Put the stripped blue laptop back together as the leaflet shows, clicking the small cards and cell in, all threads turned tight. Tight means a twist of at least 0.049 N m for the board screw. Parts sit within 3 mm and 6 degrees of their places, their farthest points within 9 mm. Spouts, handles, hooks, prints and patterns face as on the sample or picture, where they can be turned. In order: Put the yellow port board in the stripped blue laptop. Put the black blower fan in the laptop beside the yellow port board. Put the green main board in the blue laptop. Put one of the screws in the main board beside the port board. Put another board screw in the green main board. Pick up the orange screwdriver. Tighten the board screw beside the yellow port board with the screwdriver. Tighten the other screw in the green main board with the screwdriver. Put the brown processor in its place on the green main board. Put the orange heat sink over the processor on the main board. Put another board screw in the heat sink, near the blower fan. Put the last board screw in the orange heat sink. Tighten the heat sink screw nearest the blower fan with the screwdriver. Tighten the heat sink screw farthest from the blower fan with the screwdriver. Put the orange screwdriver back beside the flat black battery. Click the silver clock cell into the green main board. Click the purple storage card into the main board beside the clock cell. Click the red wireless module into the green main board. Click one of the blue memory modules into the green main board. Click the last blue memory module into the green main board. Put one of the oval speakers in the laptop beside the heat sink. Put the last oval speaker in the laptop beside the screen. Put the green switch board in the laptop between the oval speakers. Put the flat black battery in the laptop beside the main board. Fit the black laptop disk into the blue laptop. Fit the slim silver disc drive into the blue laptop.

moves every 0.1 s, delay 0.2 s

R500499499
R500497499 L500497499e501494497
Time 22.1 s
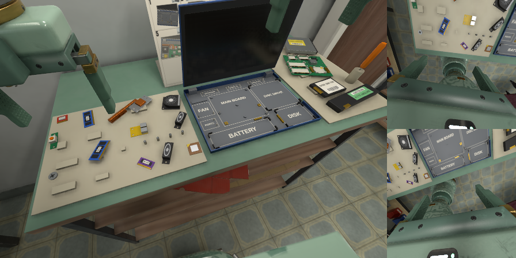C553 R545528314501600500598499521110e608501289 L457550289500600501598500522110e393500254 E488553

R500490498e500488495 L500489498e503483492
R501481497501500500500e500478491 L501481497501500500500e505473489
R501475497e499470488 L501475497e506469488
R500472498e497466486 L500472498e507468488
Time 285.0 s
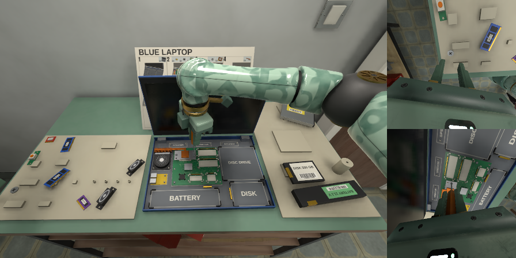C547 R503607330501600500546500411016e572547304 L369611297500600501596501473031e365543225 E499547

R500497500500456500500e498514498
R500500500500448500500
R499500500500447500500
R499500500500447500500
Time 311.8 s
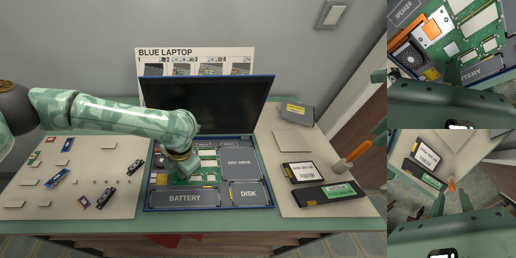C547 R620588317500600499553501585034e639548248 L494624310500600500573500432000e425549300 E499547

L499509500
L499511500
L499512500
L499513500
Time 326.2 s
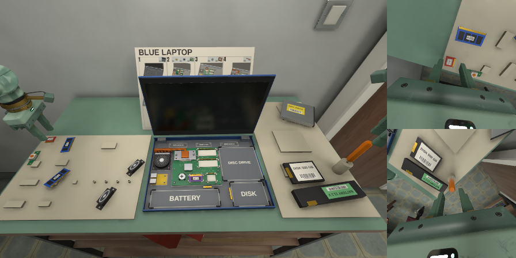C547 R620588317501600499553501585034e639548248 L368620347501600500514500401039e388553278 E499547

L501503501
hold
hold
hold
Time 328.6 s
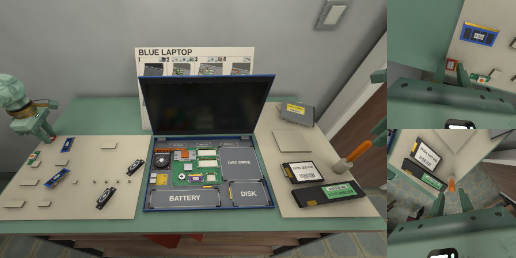C547 R620588317500600499553501585034e639548248 L367627348500600500513500401026e393557282 E499547

L515478496
L527476492
L540479488500501499500
L551484485
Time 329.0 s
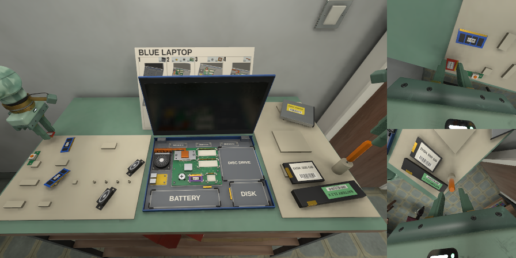C547 R620588317500600499553501585034e639548248 L372619347499600501513501401026e388553278 E499547

L557491483499501500500
L560496483e496494495
L560499483499501499500e500495501
L560500484e505497507
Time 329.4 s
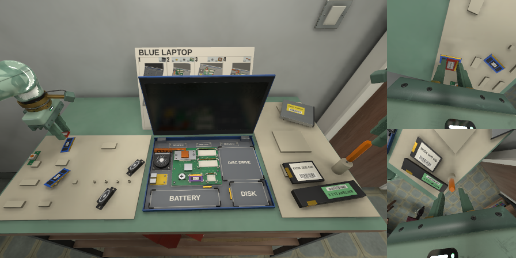C547 R620588317500600499553501585034e639548248 L394613341499600501511501401026e381548271 E499547

L561500484500502499500
L561499484
L561500483
L560500484499501499500
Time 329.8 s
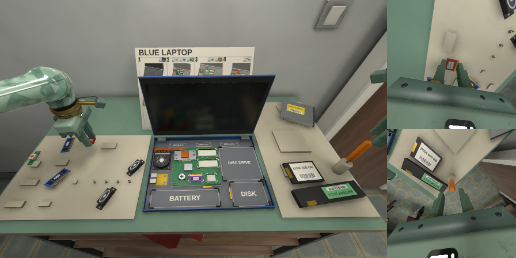C547 R620588317500600499553501585034e639548248 L416613335499600501510501400026e382547272 E499547

L561500484
L560499483500502500500
L560499483
L560500483500501499500
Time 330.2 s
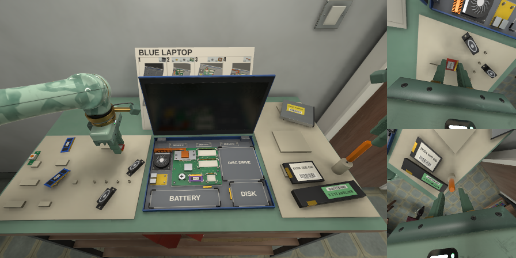C547 R620588317501600499553501585034e639548248 L443614328500600501508501400026e390547281 E499547

L559500484500501499500
L559499484
L559499484500501500500
L559500484
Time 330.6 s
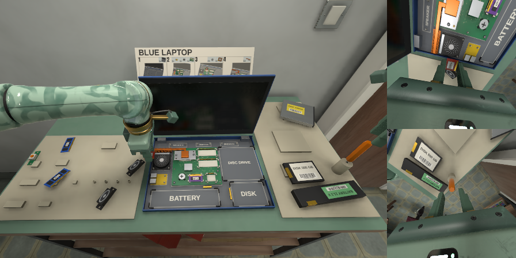C547 R620588317501600499553501585034e639548248 L469614322500600501506501400026e404547291 E499547

L559501483500502499500
L558503484
L554508485500501499500
L547514487
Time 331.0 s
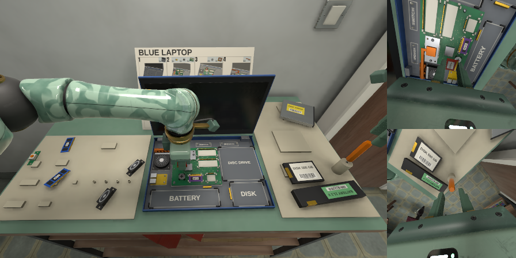C547 R620588317501600499553501585034e639548248 L498614314500600500504500400026e425546300 E499547

L534517490
L519516494
L508512498
L502506500
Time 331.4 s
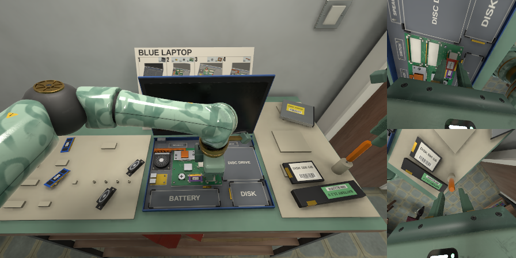C547 R620588317500600499553501585034e639548248 L516620309500600500504500400026e444550302 E499547

L500502500
L499501500
hold
hold
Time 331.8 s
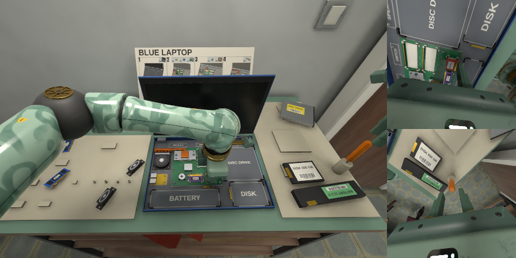C547 R620588317500600499553501585034e639548248 L517623309500600500504500400026e447553301 E499547

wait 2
L501499499500500499500
L501500499501500498500
L501501498501500498500
L502501498501500498500
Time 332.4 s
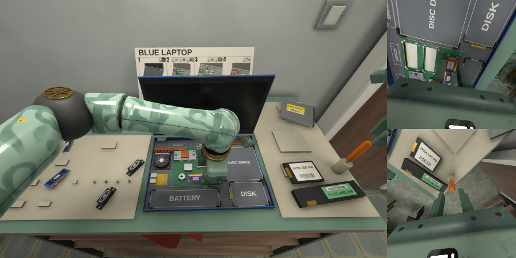C547 R620588317500600499553501585034e639548248 L517623309501600500504500400026e446553301 E499547

L502501498501500498500
L501502499
L500503500500500499500
hold
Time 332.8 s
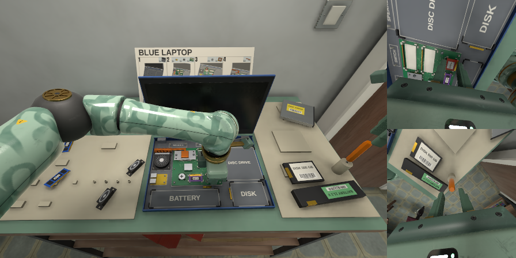C547 R620588317500600499553501585034e639548248 L518624308504600502504502400026e445554301 E499547

L500501499
L500501499
hold
hold
L500500500
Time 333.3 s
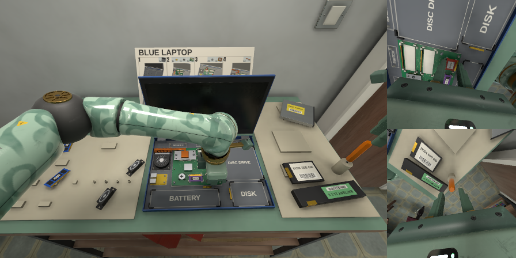C547 R620588317500600499553501585034e639548248 L518625308505600502504502400026e445555301 E499547

L500499500500500500510
L500499500500500500507
hold
L499497500
L499494500500500501500
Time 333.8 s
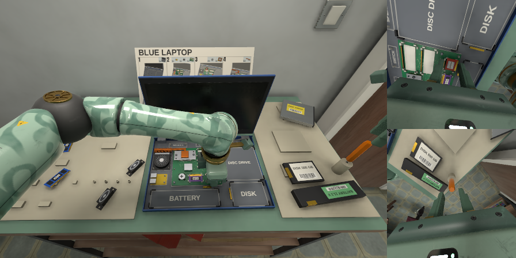C547 R620588317500600499553501585034e639548248 L518624308505600502504502400033e445555301 E499547

L497494500499500503500
L496496500499500504500
L497497500
hold
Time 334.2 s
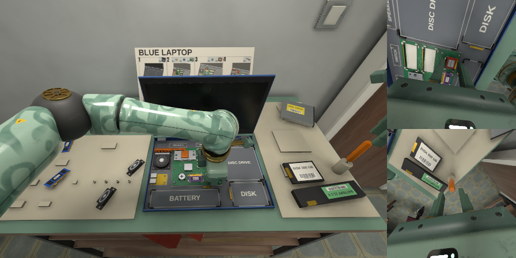C547 R620588317500600499553501585034e639548248 L518623308503600501504501400033e446553301 E499547

hold
L500500500500500500467
hold
hold
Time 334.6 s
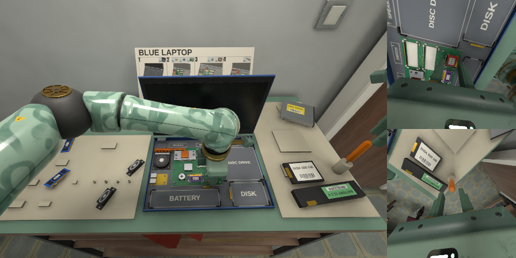C547 R620588317500600499553501585034e639548248 L517622309501600501504501400033e446552301 E499547

hold
L500500499
L500502499
L500504499
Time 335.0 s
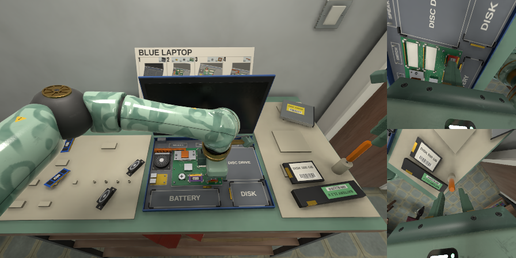C547 R620588317500600499553501585034e639548248 L517622309501600501504501400000e446552301 E499547

L500506500
L500505500
L499503500
hold
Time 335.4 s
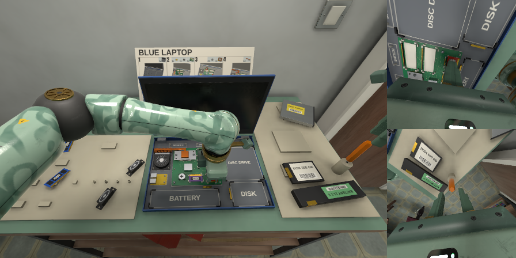C547 R620588317500600499553501585034e639548248 L517624309501600501504501400000e447554301 E499547

hold
L499500500500500501540
L499496500
L500489500500500500500
L500484499
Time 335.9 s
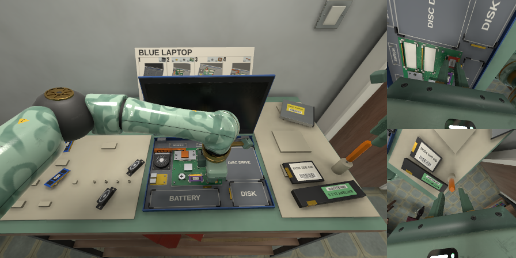C547 R620588317500600499553501585034e639548248 L517624309500600501504501400030e447553301 E499547

L500486499
L500490500
hold
L499498500
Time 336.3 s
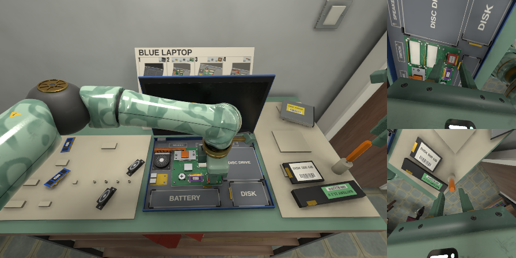C547 R620588317500600499553501585034e639548248 L517618308500600501504501400040e446550302 E499547

hold
hold
hold
L502506498500500500495
L504511497500501500500
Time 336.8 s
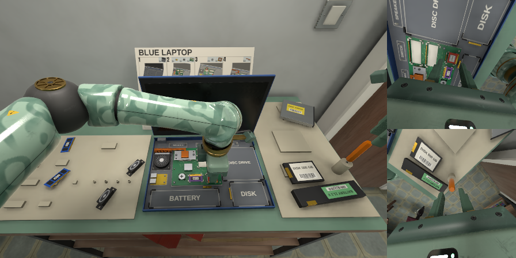C547 R620588317500600499553501585034e639548248 L517617309500600501504501400040e446549302 E499547

L503508498
hold
hold
hold
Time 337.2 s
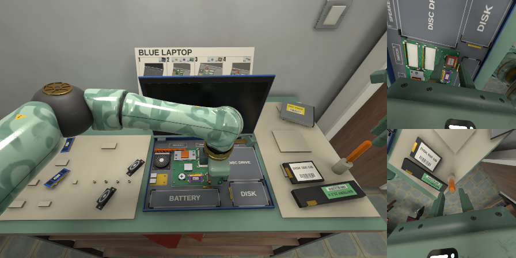C547 R620588317500600499553501585034e639548248 L518621308500600500503500400035e447551301 E499547

hold
L499502499
L499505499
L499508499
L500509499
L500507499
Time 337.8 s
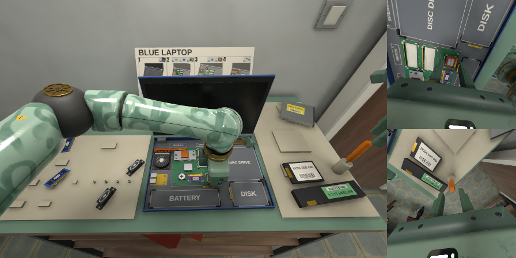C547 R620588317500600499553501585034e639548248 L518622308500600500503500400035e447552301 E499547

L500504500
hold
hold
L500501500500499500465
